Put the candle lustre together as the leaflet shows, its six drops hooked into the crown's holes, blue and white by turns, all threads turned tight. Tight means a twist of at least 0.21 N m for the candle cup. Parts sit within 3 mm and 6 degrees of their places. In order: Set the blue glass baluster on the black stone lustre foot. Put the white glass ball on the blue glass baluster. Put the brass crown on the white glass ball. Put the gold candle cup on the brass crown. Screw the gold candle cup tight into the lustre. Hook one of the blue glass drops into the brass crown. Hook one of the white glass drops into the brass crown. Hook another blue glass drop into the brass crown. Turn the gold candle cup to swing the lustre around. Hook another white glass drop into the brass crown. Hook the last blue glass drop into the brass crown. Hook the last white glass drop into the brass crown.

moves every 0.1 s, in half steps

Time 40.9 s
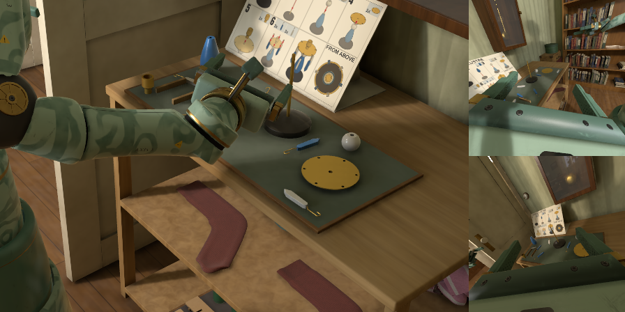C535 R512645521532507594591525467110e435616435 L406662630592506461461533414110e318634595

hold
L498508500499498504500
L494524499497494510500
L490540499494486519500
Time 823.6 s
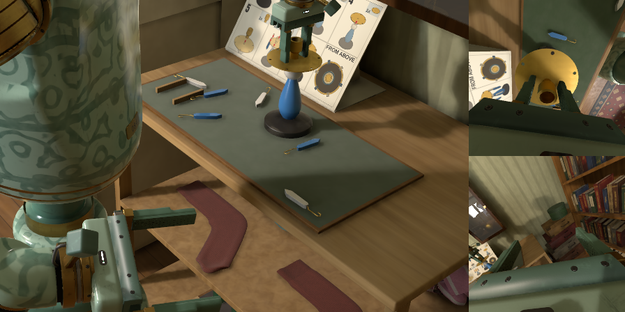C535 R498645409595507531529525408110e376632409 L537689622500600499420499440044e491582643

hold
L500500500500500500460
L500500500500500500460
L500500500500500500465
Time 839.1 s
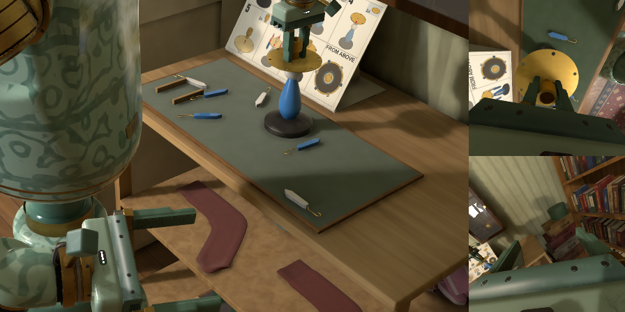C535 R498645409595507531529525408110e376632409 L537689621500600499420500440029e492581642

hold
hold
L498500502
L498500502500500500460
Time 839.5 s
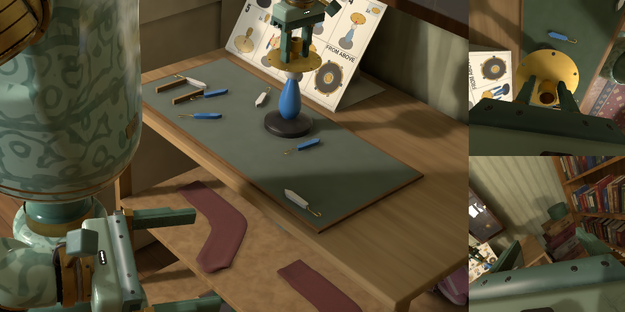C535 R498645409595507531529525408110e376632409 L537689622500600499420500440044e492581642

L500500500500500500460
L500500500500500500465
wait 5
L500502500
hold
hold
L500502500498500500515
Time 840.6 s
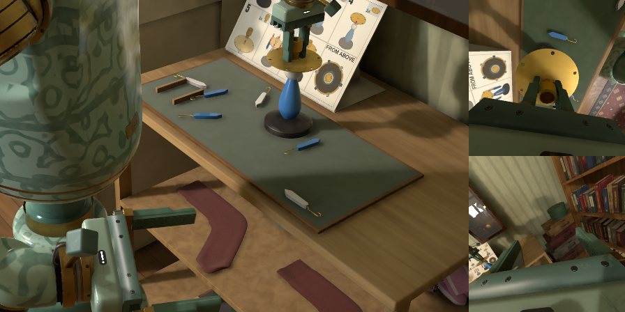C535 R498645409595507531529525408110e376632409 L537689622500600499420500440029e492581642

hold
hold
hold
L500500500500500500460
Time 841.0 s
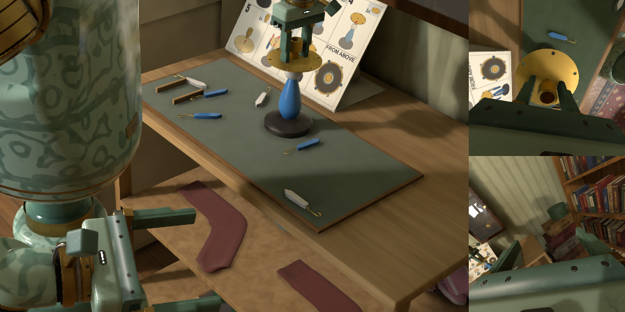C535 R498645409595507531529525408110e376632409 L537689622500600499420499440043e491582642

L500500500500500500460
L500502500500500500471
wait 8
L500502500500500500515
hold
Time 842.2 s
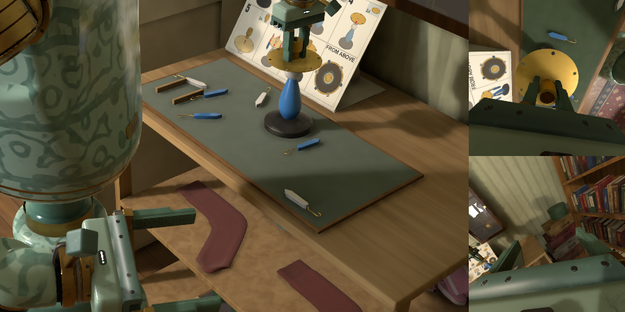C535 R498645409595507531529525408110e376632409 L537689621500600499420499440034e491581642

hold
hold
L500500500500500500460
L500500500500500500460
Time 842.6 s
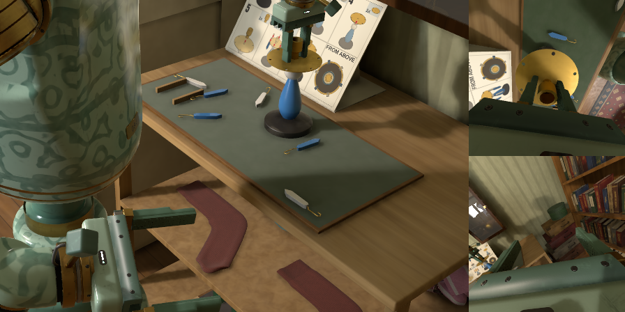C535 R498645409595507531529525408110e376632409 L537689621500600499420499440029e491581642

L498500500500500500465
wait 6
L500502500
hold
hold
hold
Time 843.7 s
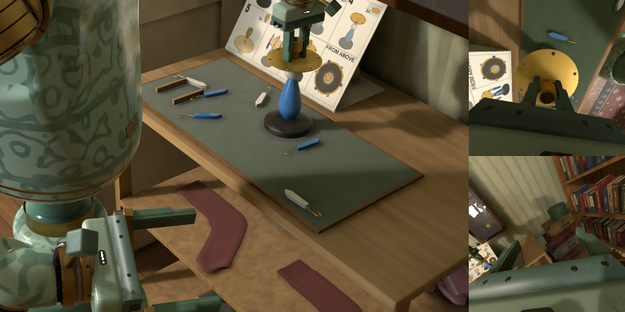C535 R498645409595507531529525408110e376632409 L537689621500600499420499440029e492581642

L498502502500500500515
hold
hold
L500500500
L500500500500500500460
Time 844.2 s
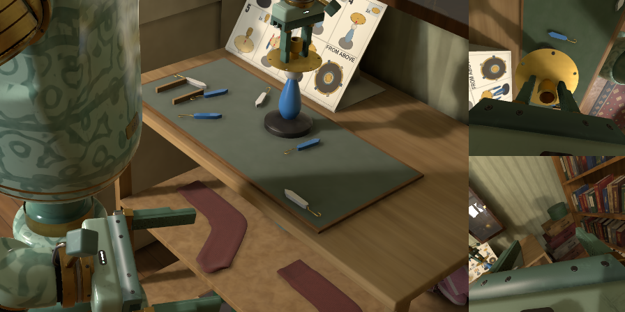C535 R498645409595507531529525408110e376632409 L537689622500600499420499440044e491581642

L500500500500500500460
L500500500500500500460
L500500500500500500490
L500500500500500500490
L500500500500500500490
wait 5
L500502500
hold
hold
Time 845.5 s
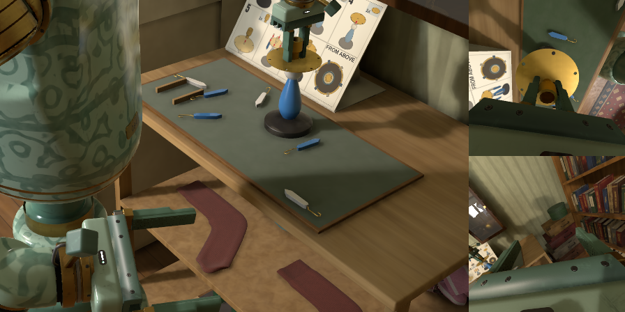C535 R498645409595507531529525408110e376632409 L537689622500600499420500440029e492581642

L500502500500500500515
hold
L500500500
hold
hold
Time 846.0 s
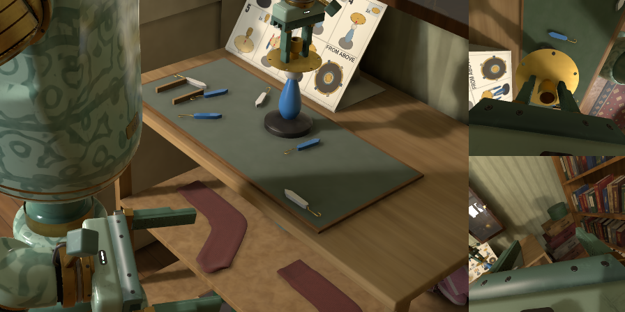C535 R498645409595507531529525408110e376632409 L537689622500600499420500440044e492581642

L500500500500500500460
L500500500500500500460
L500500500500500500461
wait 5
L500502500
hold
hold
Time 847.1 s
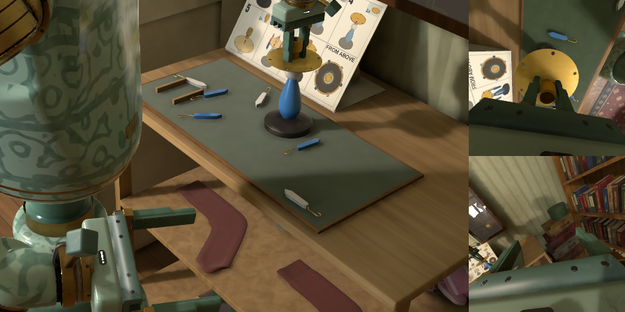C535 R498645409595507531529525408110e376632409 L537689622500600499420500440029e492581642

L500502500500500500515
hold
hold
hold
L498500500498500500460
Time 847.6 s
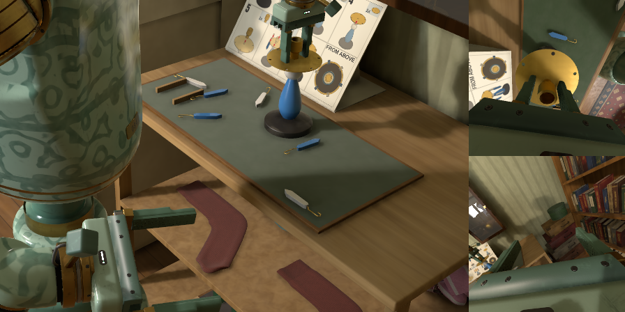C535 R498645409595507531529525408110e376632409 L537689621500600499420500440044e492581642

L498500500498500500460
L500500500500500500468
hold
hold
hold
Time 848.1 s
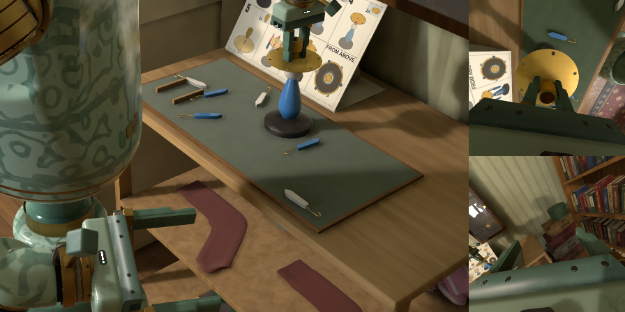C535 R498645409595507531529525408110e376632409 L537689621500600499420499440029e492581642

hold
hold
L500502500
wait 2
L500502500500500500515
hold
L498500500
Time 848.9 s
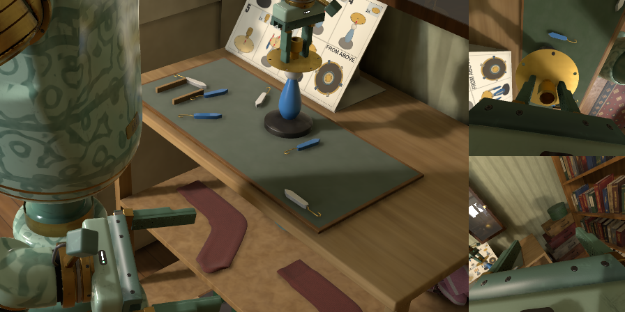C535 R498645409595507531529525408110e376632409 L537689621500600499420500440044e492581642

hold
L500500500500500500460
L500500500500500500460
L500500500500500500465
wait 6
L500502500
hold
hold
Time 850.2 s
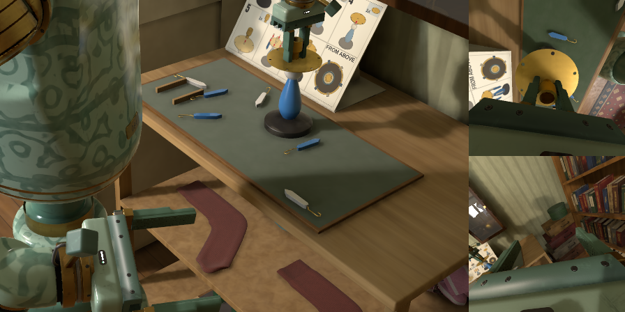C535 R498645409595507531529525408110e376632409 L537689621500600499420500440029e492581642

L498502500500500500515
hold
hold
L500500502
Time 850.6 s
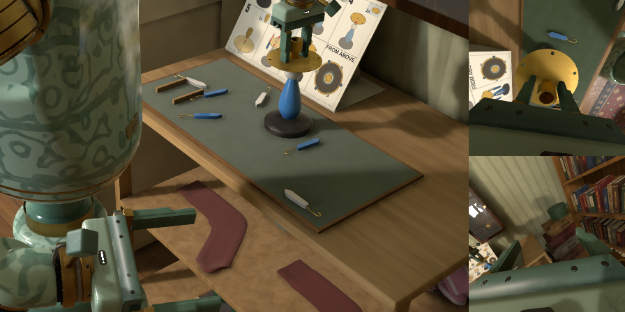C535 R498645409595507531529525408110e376632409 L537689621500600499420500440044e492581642

L500500502498500500460
L500500500500500500460
L500500500500500500460
L500500500500500500490
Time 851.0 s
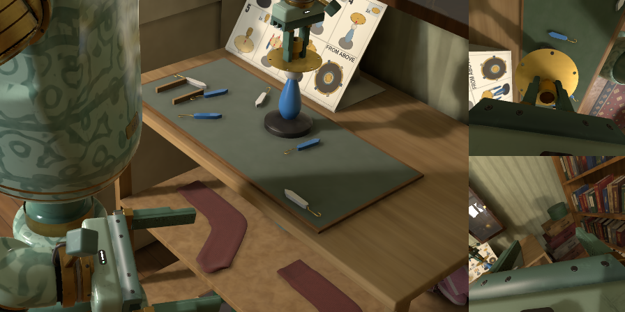C535 R498645409595507531529525408110e376632409 L537689622500600499420500440029e492581642

L500500500500500500490
L500500500500500500490
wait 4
L500502500
hold
hold
L500502500500500500515
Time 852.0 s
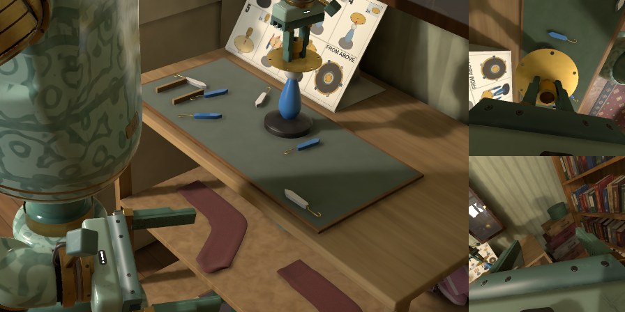C535 R498645409595507531529525408110e376632409 L537689622500600499420500440030e492581642

hold
hold
hold
L500500500500500500460
L500500500500500500460
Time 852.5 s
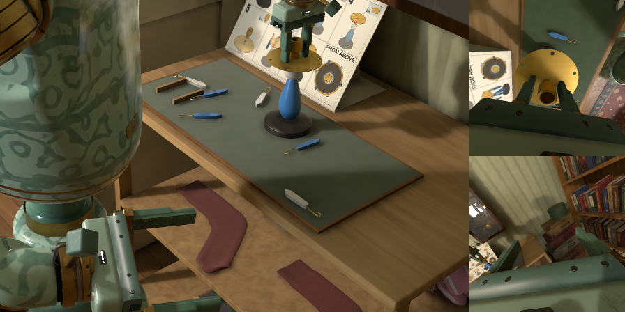C535 R498645409595507531529525408110e376632409 L537689622500600499420500440035e492581642

L500500500500500500465
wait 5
L500502500
hold
hold
L500502500498500500515
hold
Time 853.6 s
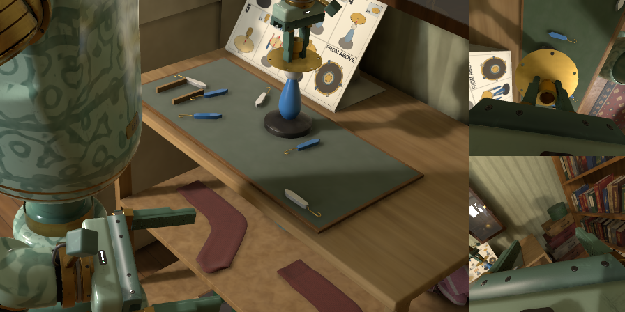C535 R498645409595507531529525408110e376632409 L537689621500600499420499440034e492581642

hold
hold
L498500500500500500460
L498500500500500500460
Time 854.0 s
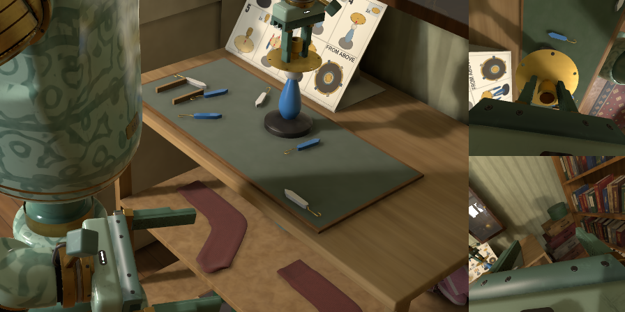C535 R498645409595507531529525408110e376632409 L537689621500600499420499440029e491581642

L498502500500500500461
hold
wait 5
L500502500500500500515
Le497508504
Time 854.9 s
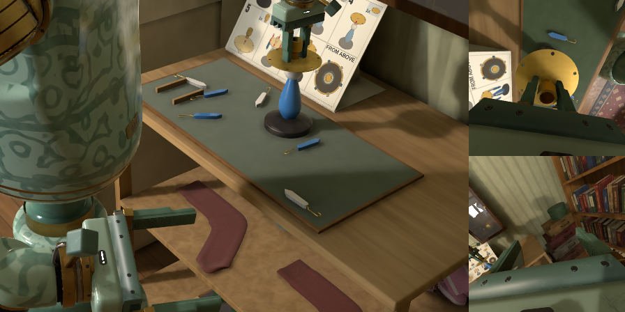C535 R498645409595507531529525408110e376632409 L537689621500600499420499440043e492581642

L500500502
hold
hold
L500500500500500500460
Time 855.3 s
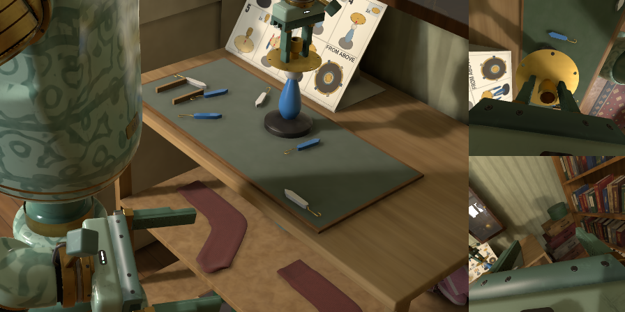C535 R498645409595507531529525408110e376632409 L537689622500600499420499440044e491582643

L500500500500500500460
L498500498500500500461
L500500500
hold
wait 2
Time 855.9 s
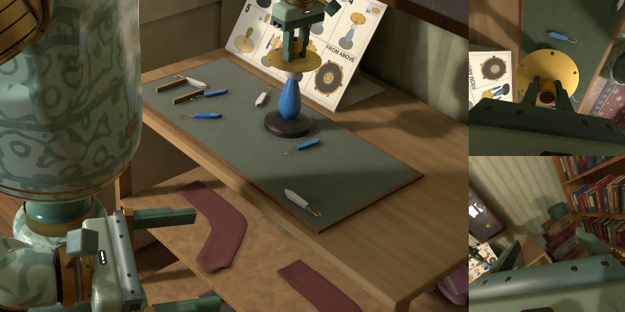C535 R498645409595507531529525408110e376632409 L537689622500600499420500440029e491582643

hold
hold
L500502500
hold
hold
L500502500500500500515
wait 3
L500500500500500500460
L500500500500500500460
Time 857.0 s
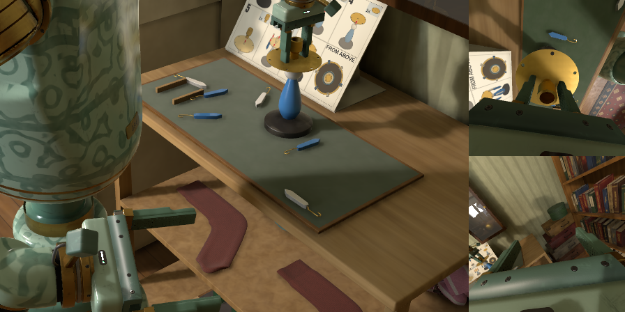C535 R498645409595507531529525408110e376632409 L537689622500600499420500440044e491582643

L500500500500500500460
hold
L498500500500500500460
L500500500500500500490
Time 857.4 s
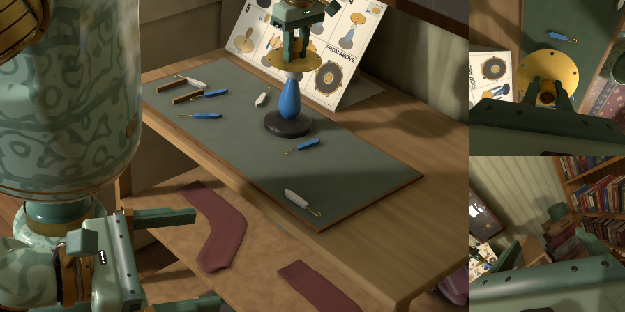C535 R498645409595507531529525408110e376632409 L537689621500600499420500440029e491582642

L500500500500500500490
L500500500500500500490
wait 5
L500502500
hold
hold
L500502500498500500515
hold
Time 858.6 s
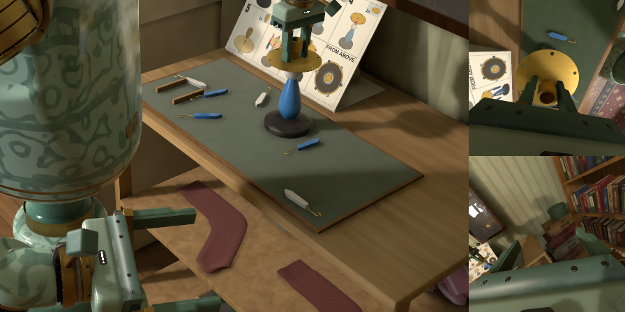C535 R498645409595507531529525408110e376632409 L537689621500600499420499440044e491582643

L498500500500500500500
hold
hold
L500500500
L500500500500500500460
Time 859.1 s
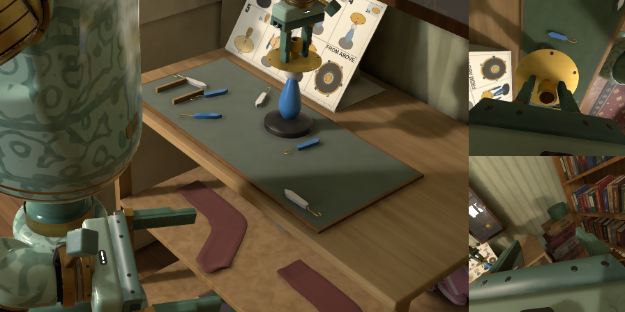C535 R498645409595507531529525408110e376632409 L537689621500600499420500440044e491582643

L500500500500500500460
L500500500500500500460
L500500500500500500490
L500500500500500500490
L500500500500500500490
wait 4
L500502500
hold
hold
L500502500500500500515
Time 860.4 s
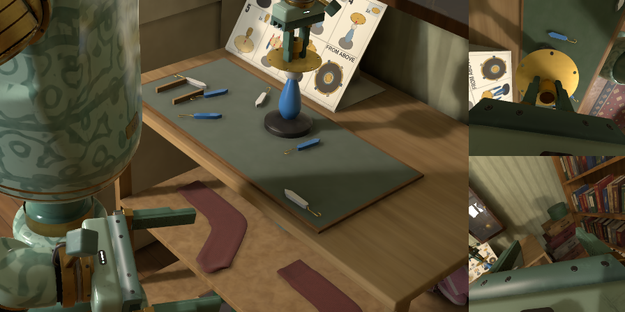C535 R498645409595507531529525408110e376632409 L537689622500600499420500440029e491582643

hold
hold
hold
L498500500500500500460
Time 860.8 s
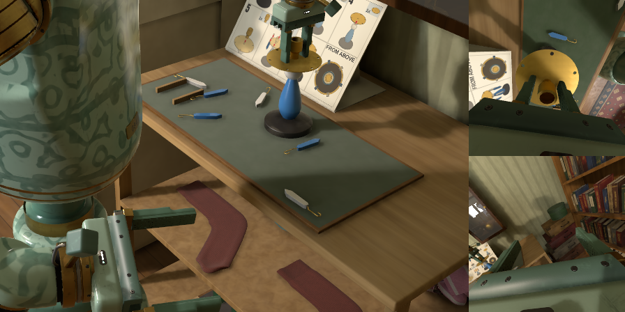C535 R498645409595507531529525408110e376632409 L537689621500600499420500440044e491582642

L498500500500500500460
L500500500500500500460
L500500500498500500490
L500500500500500500490
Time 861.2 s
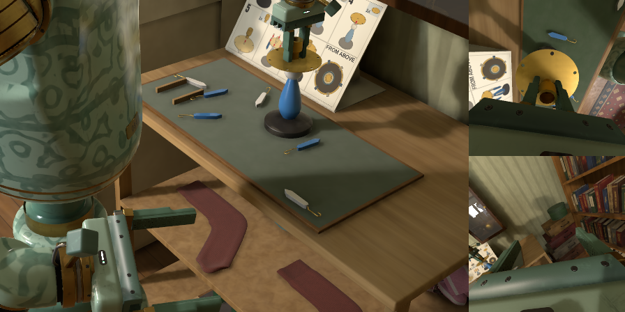C535 R498645409595507531529525408110e376632409 L537689621500600499420500440029e491582643

L500500500500500500490
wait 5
L500502500
hold
hold
L500502500500500500515
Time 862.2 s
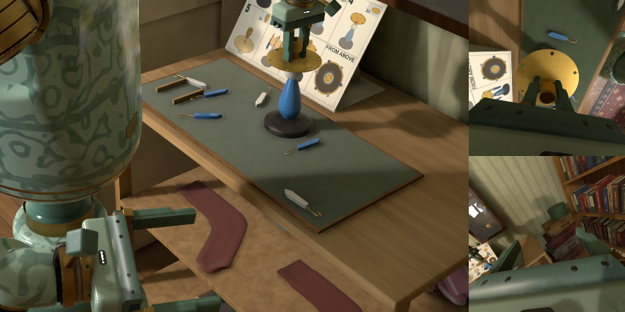C535 R498645409595507531529525408110e376632409 L537689621500600499420500440029e491582642

hold
L498500500
hold
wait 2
L500500500500500500460
